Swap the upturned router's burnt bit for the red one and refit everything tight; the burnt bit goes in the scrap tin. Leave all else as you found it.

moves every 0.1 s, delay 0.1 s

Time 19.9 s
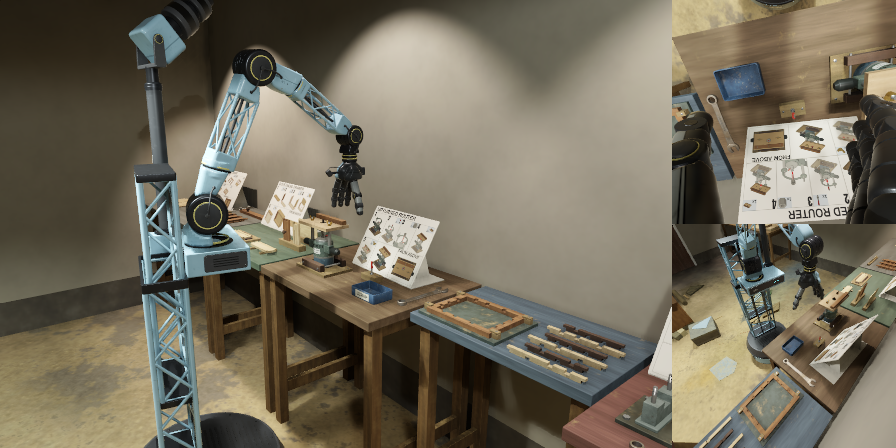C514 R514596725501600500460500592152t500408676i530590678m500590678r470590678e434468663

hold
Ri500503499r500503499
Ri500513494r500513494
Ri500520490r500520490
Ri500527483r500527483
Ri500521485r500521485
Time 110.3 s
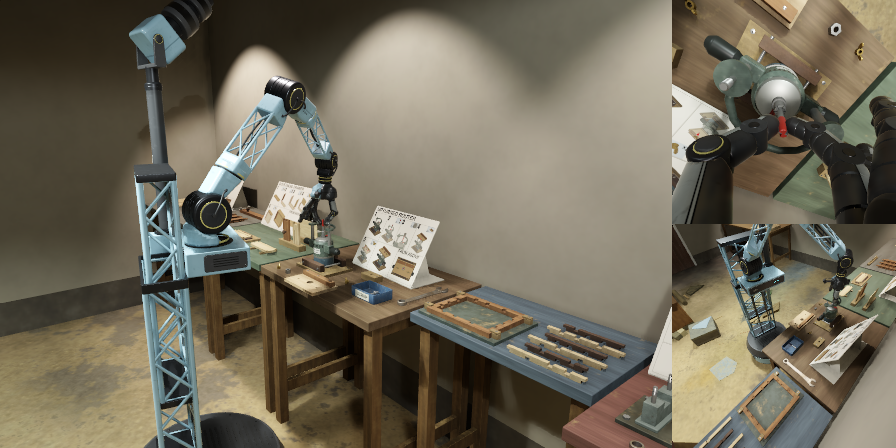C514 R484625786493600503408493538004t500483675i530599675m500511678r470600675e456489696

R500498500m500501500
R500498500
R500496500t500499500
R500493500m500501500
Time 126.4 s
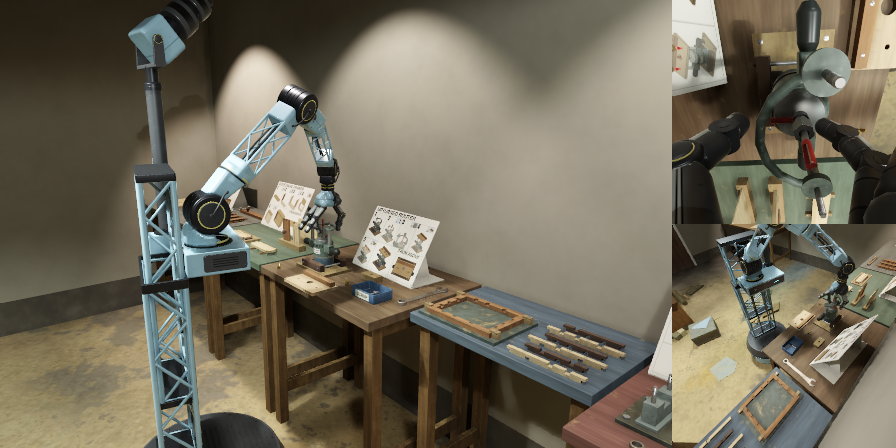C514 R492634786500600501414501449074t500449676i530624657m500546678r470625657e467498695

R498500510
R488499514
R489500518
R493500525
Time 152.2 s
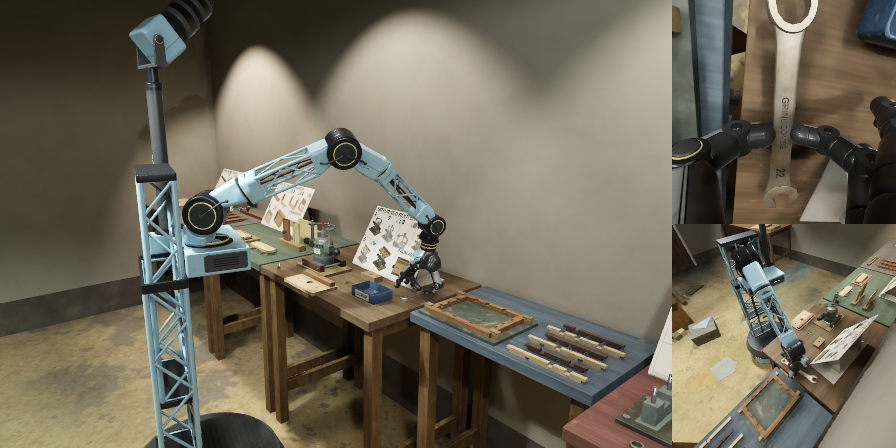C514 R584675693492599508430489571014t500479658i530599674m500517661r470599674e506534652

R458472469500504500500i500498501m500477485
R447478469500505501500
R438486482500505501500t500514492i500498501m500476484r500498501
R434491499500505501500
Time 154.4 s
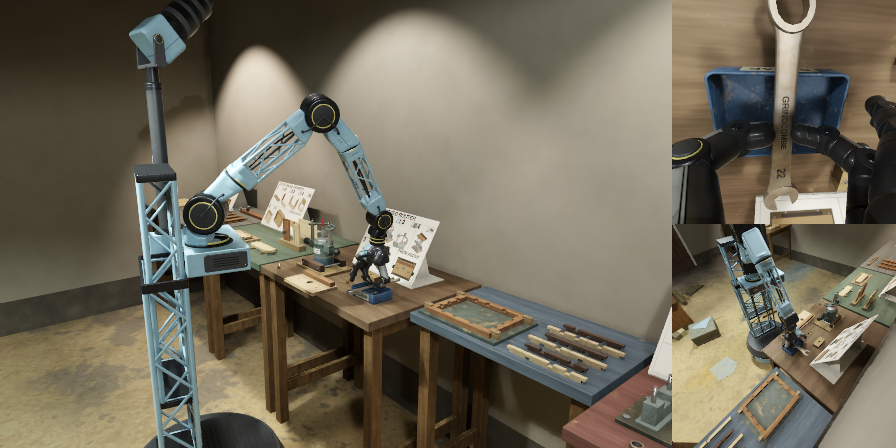C514 R536670698493599509441488580015t500479658i530595676m500517662r470596676e487505657

Rt500498500i500502499m500503500r500502499
Rt500495500i500515492m500506499r500514492
Rt500493500i500517491m500506498r500517491
Rt500496500i500516490r500516490
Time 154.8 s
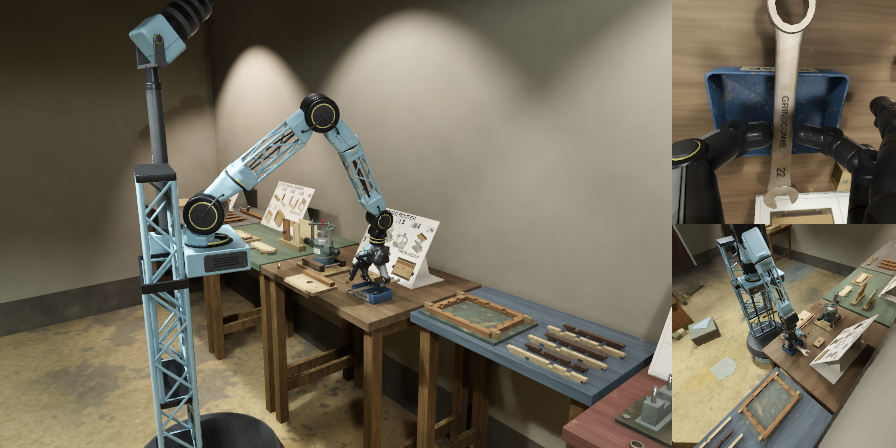C514 R536670698493599509441488580020t500477658i530599674m500520662r470600674e487505657

Ri500515490r500514490
Ri500513491r500512491
Ri500509493
R500497500r500504496
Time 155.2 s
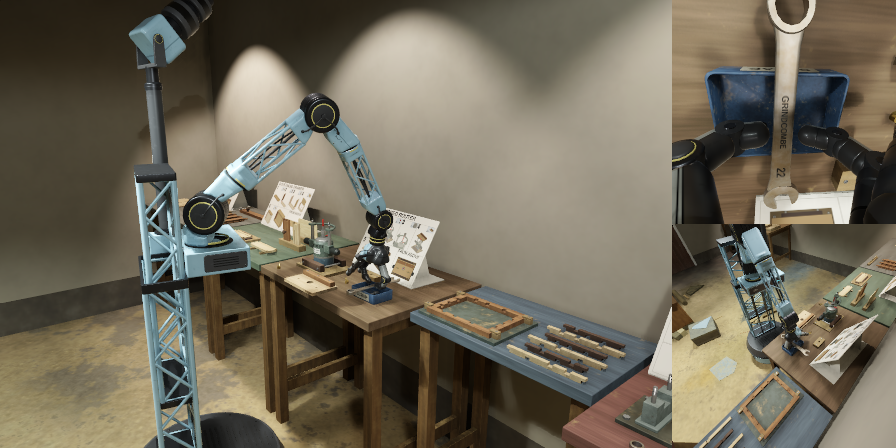C514 R536670698493599509441488580028t500473657i530621660m500525660r470622659e487505657

R500491500
R500481500r500501499
R500471500
R500473499
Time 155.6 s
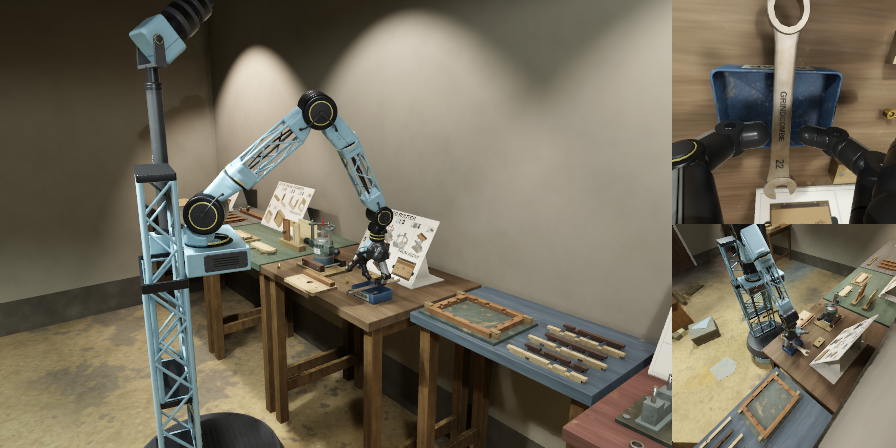C514 R536665698493599510441488580028t500473657i530625657m500525660r470624657e485502656

R500485499
hold
hold
hold
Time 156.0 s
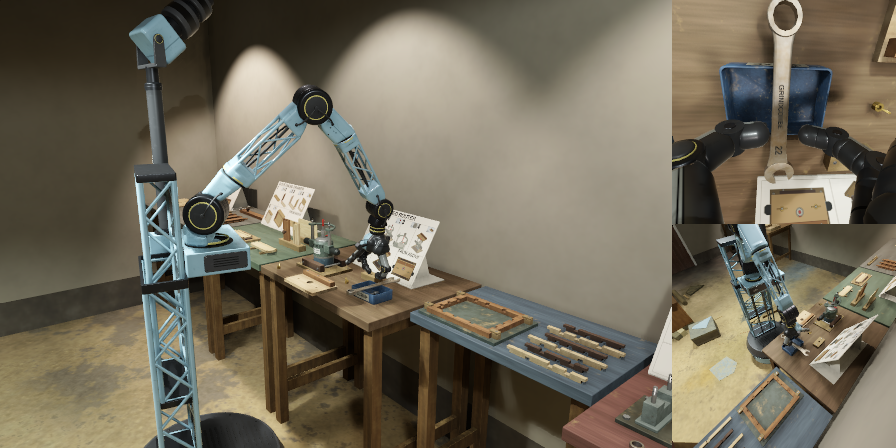C514 R536660698493599510441488580028t500473658i530625657m500525660r470625657e482498655

Rt500500501
Rt500493508i500495504m500507507r500496504
Rt500474519i500487510m500528518r500485512
Rt500450519i500475516m500550518r500474517
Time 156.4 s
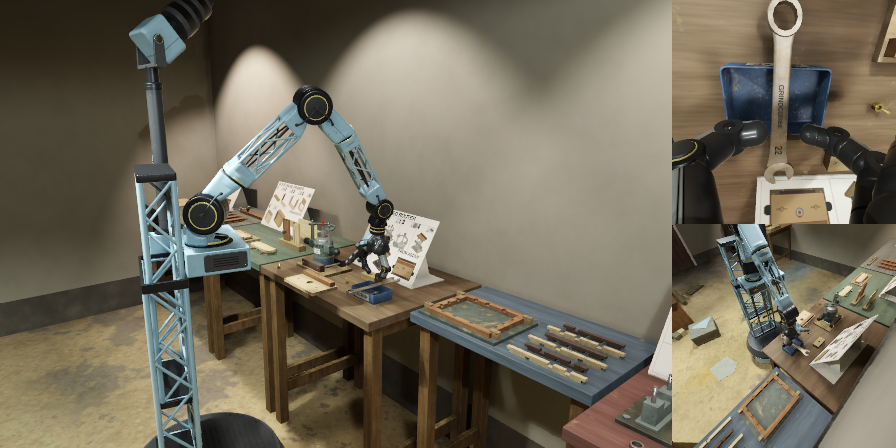C514 R536660698493599509441488580037t500469663i530621660m500529665r470622659e482498655

Rt500448511i500475515m500555509r500476515
Rt500463502i500479511r500481510
Rt500482498r500489505
Rt500490497i500495502
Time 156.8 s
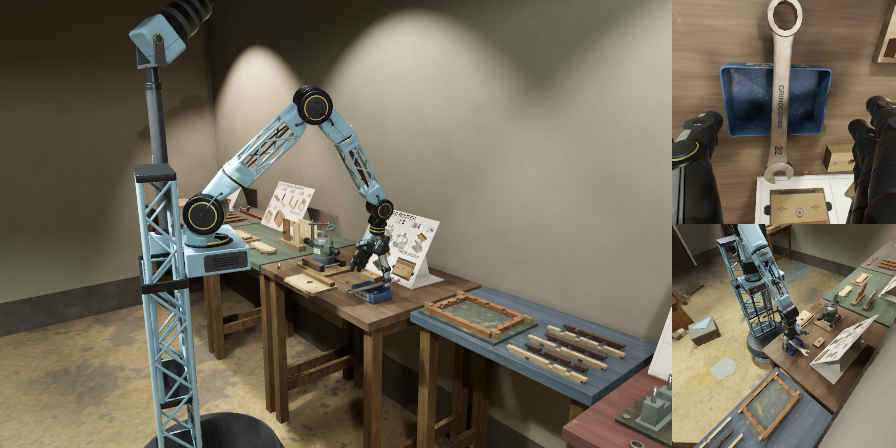C514 R536660698493599509441488580150t500415678i530594677m500588679r470595677e482498655

Rt500494498
Rt500498498i500498500m500499499r500497500
Rt500504499i500495500m500495499r500494500
R499500499t500508500i500492500m500493500r500492500
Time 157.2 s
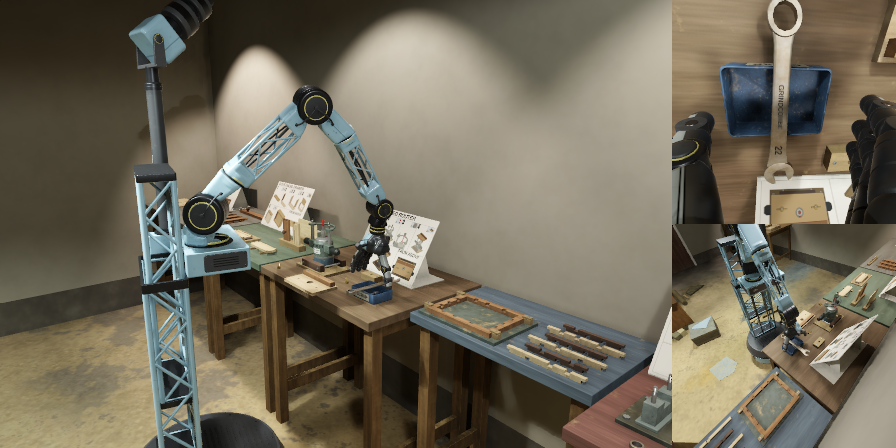C514 R536660698493599509441488580152t500409676i530590678m500589679r470590678e482498655

R499501499499500500500t500509500i500490500m500491500r500491500
R499501499499500499500t500510500i500490500m500490500r500490500
R499501500t500508500i500490500m500490500r500490500
Rt500507500i500490500m500490500r500490500
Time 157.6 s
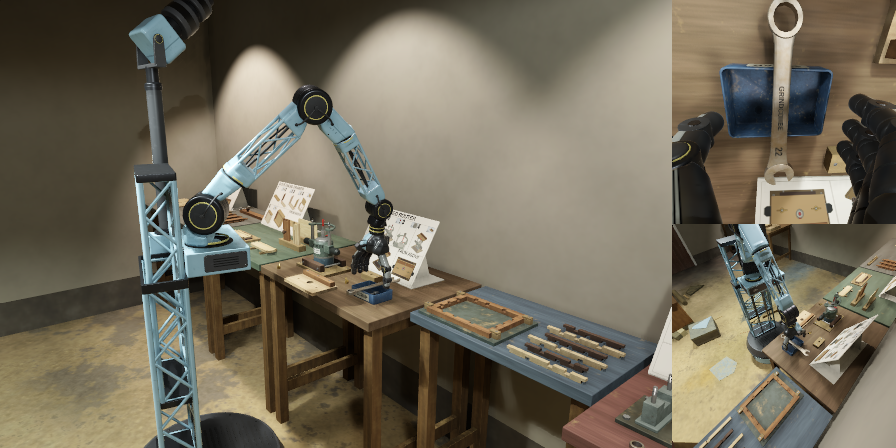C514 R536660698494599509441489580131t500421677i530576678m500576678r470576679e481498656

R499501499t500506500i500489500m500490500r500490500
R499501499499500500500t500506499i500489500m500489500r500489500
Rt500507499i500489500m500489500r500489500
R499500500t500508500i500489500m500489500r500489500
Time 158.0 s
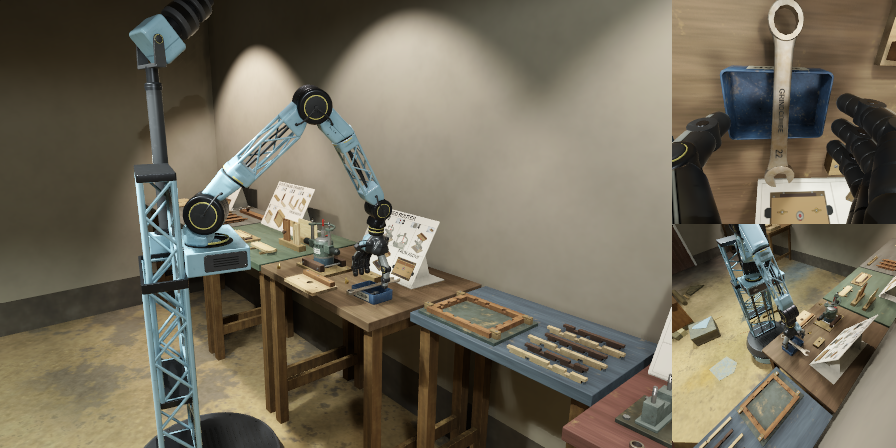C514 R535661697494600508441490580111t500428676i530563678m500563678r470563678e481498656

R499501500t500508500i500489500m500489500r500489500
R499501499499499499500t500509500i500489500m500489500r500489500
Rt500510500i500489500m500489500r500489500
R499500500t500510500i500488500m500488500r500489500
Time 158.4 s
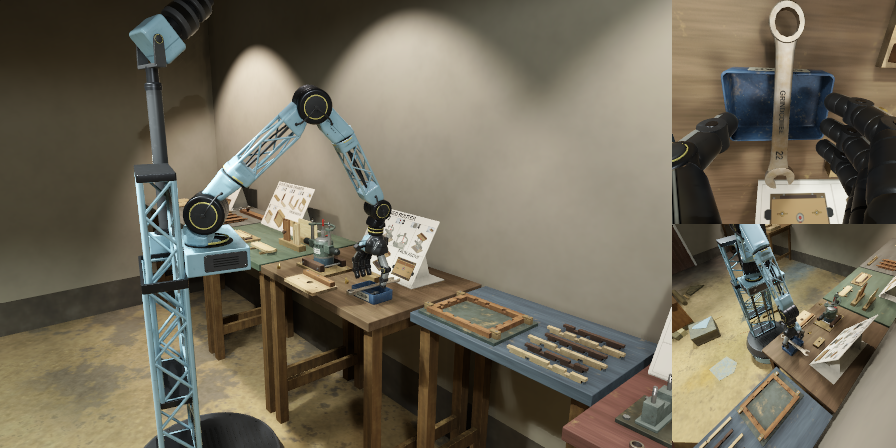C514 R535661697495600507440491580089t500437676i530550678m500550678r470550678e481498657

R499501499t500510500i500488500m500488500r500489500
Rt500510500i500488500m500488500r500488500
R499501499499500499500t500510500i500489500m500489500r500488500
Rt500511500i500489500m500489500r500488500
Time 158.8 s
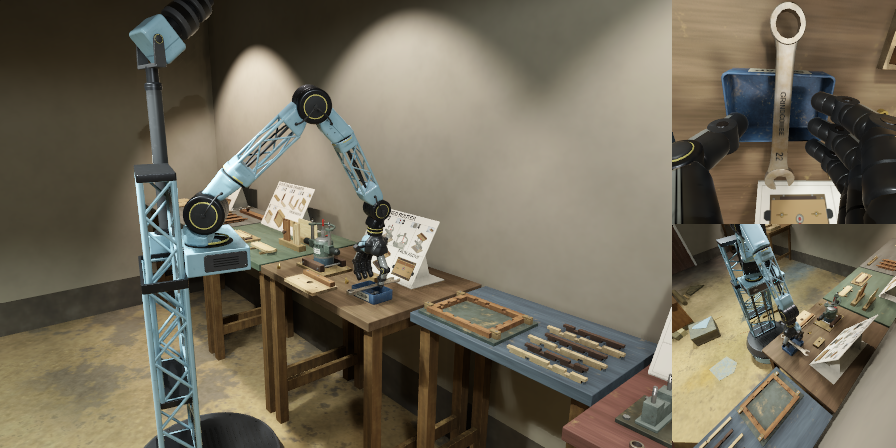C514 R535661697495600507440492580063t500449676i530535678m500536678r470536679e481498657

R499501500t500511500i500494500m500494500r500494500
R499501499t500512500i500495500m500495500r500495500
Rt500512500
R498501499t500512500
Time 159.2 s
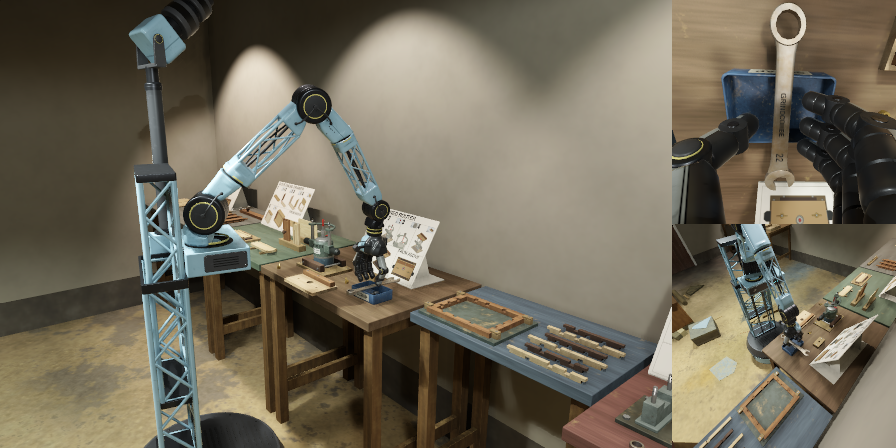C514 R534662697496600506440493580042t500461677i530527678m500527678r470527679e481498658

R499501499499500500500t500504499i500498499m500497499r500497499
R499501499t500508497i500495498m500495498r500495498
Rt500503500i500500499m500500499r500500499
R499500500t500504499i500499500m500499500r500499500
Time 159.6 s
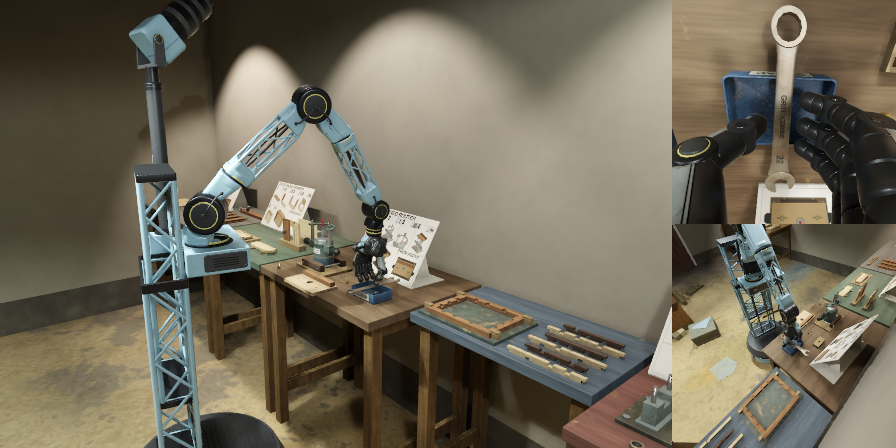C514 R534662696496600505440493580029t500471675i530523677m500523677r470523677e481498659

Rt500506499i500498500m500498500r500498500
Rt500508498i500497500
Rt500499501i500502501m500502501r500503501
R499502500500499499500
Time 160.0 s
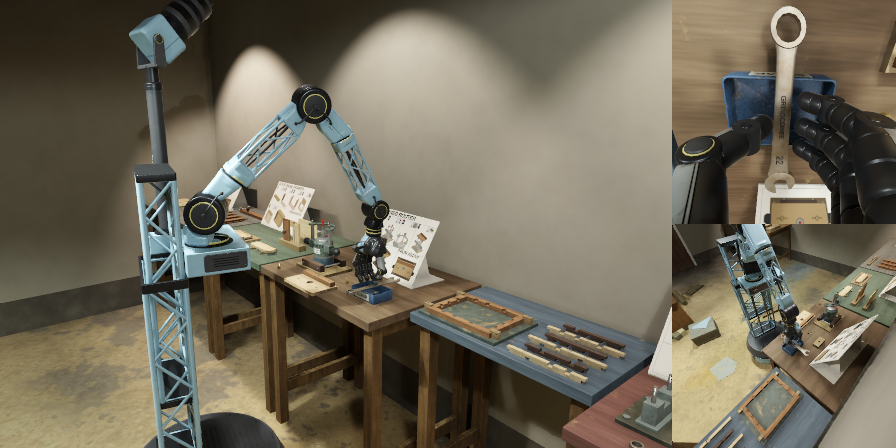C514 R534662696496600505440493580021t500477674i530522677m500522677r470522677e480498659

R498505501
R498509502m500502500r500501500
R499512501i500501500
R500512500
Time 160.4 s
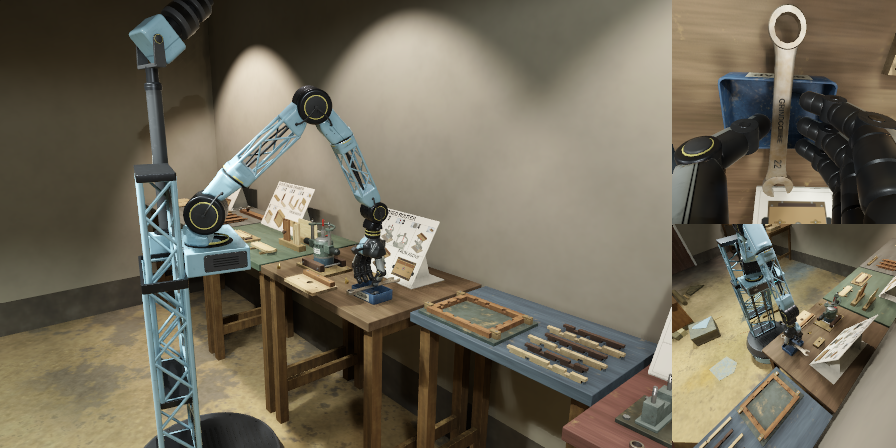C514 R533664697496600505439494579029t500473676i530525678m500525678r470525678e481498660

R500511500
R500507500
hold
hold
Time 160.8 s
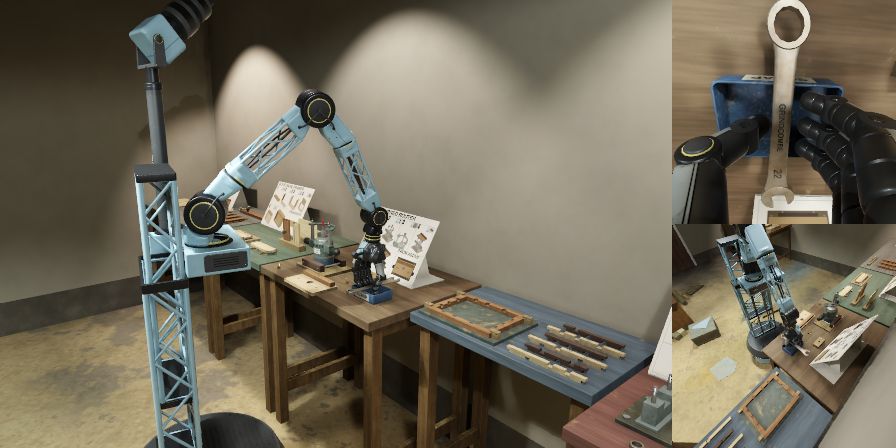C514 R533668697496600505439494579029t500473676i530525678m500526678r470525678e484501661

hold
R500500500
Rt500502500i500498500m500499500r500498500
Rt500505500i500495500m500495500r500495500
hold
